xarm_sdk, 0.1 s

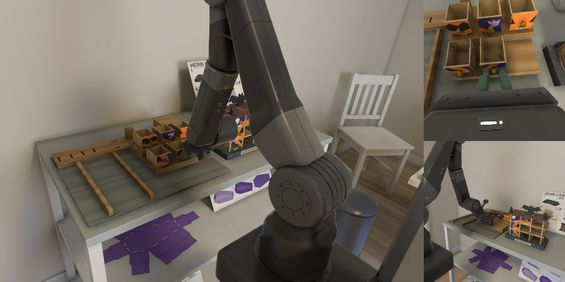R 534 -48 56, 71 -1 -71, -2 -100 0, 22. Base. Camera -162 448 547, 68 -58 -45, -62 -78 7
arm.set_servo_cartesian([534.2, -47.6, 56.3, -179.9, -45.1, -0.9])
arm.set_gripper_position(171)
base.move(0.0, 0.0, 0.0)

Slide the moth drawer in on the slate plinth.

arm.set_servo_cartesian([534.7, -47.6, 55.9, -179.9, -45.1, -0.9])
arm.set_gripper_position(1)
base.move(-0.1, -0.2, 0.0)
